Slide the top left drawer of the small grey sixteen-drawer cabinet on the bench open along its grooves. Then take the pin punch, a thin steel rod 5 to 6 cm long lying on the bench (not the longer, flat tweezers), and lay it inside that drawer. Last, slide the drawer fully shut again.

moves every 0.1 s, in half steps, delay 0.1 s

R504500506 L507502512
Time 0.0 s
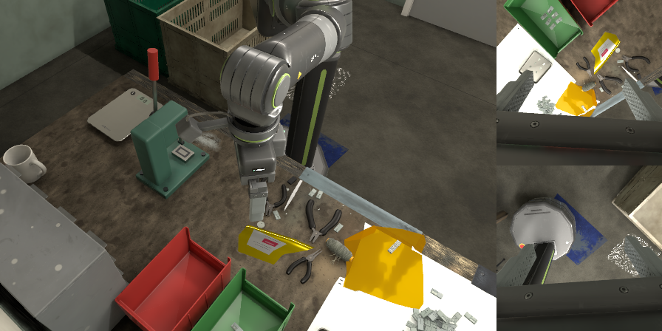C552 R451670612500600500486500599110e491565649 L501635339500600500486500599110e533600403

R504496506 L507498512
R504484506e499468478 L507484512e500488498
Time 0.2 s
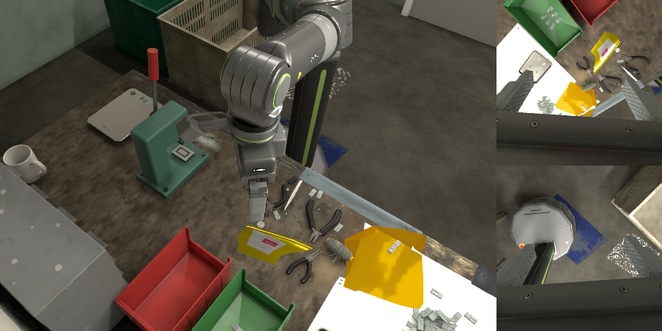C552 R451670612500600500486500599110e491565648 L501635339500600500486500599110e533600403

R505468508e497452478 L505468512e502474496
R505456508e498442476 L505458512e496458498
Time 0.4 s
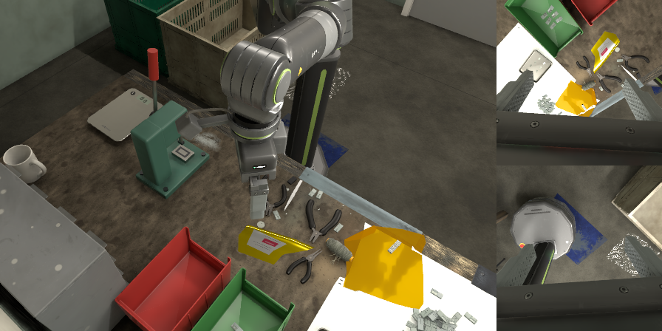C552 R451667612500600500486500599110e491564649 L501632339500600500486500599110e533598403

R504448506e507442480 L507450512e488448505
R502450506e507442478 L507450512e488452503
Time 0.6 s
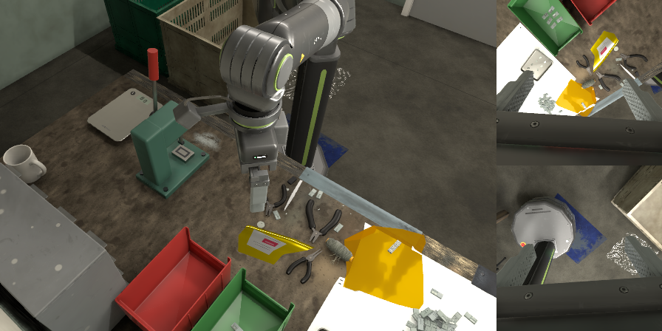C552 R451662612500600500486500599110e491559649 L501627339500600500486500599110e533593403

R505460508e498444476 L505460512e496462498
R504464506e496442474 L505464512e500466496
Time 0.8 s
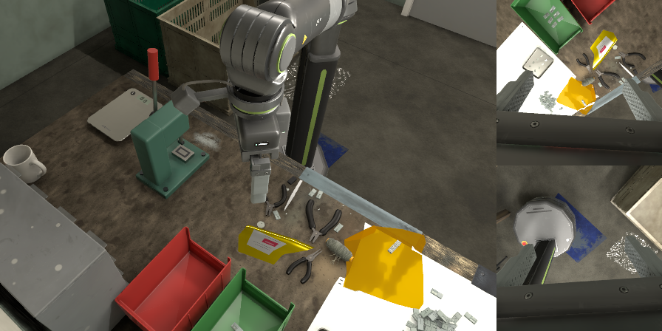C552 R451657612500600500486500599110e492554650 L501621339500600500486500599110e531587404

R504462506e496442474 L505464510e500466498
R504458506e498442476 L507462510e498462498
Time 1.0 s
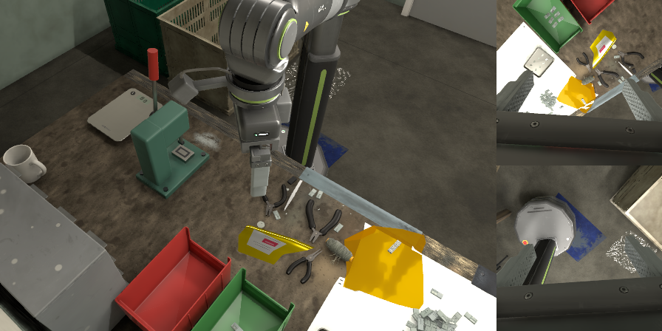C552 R451652612500600500486500599110e492550649 L501617339500600500486500599110e532582404

R505462508e496442474 L507464512e502468496
R505474508e486442467 L507474514e511482491
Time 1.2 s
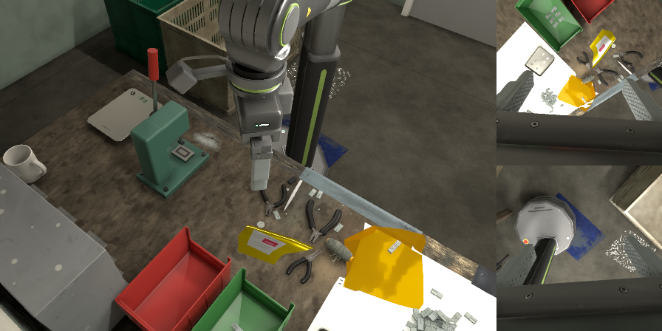C552 R451648612500600500486500599110e492545650 L501613338500600500486500599110e532578404

L505492514
hold
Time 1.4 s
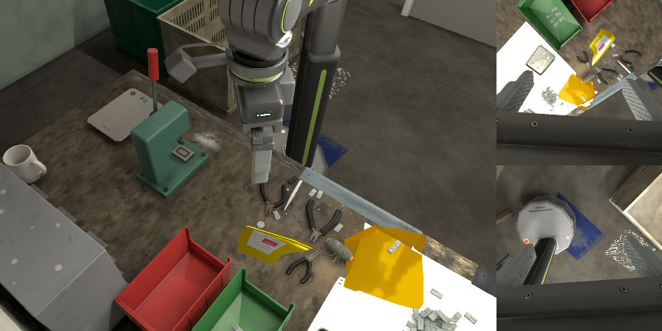C552 R451645612500600500486500599110e491541649 L501610339500600500486500599110e533575403

R502500506
hold
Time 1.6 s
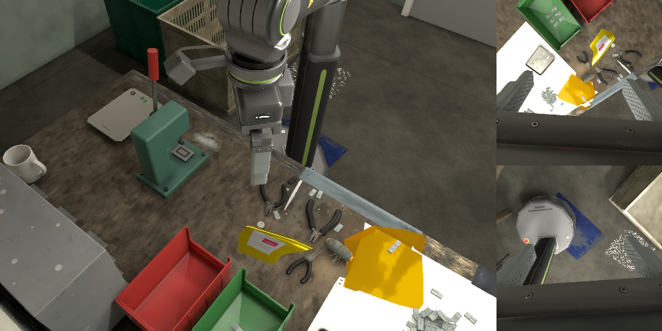C552 R451646612500600500486500599110e490540649 L501611339500600500486500599110e533575403

hold
L489518511496496504462
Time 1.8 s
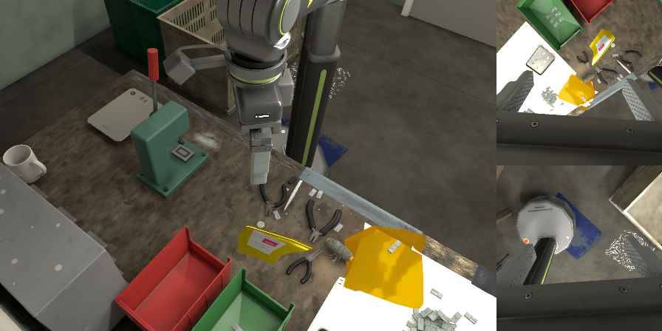C552 R451645612500600500486500599110e490540649 L501610339500600500486500599110e533575403

L466538508494490506500
L448558505493484509500e507540487
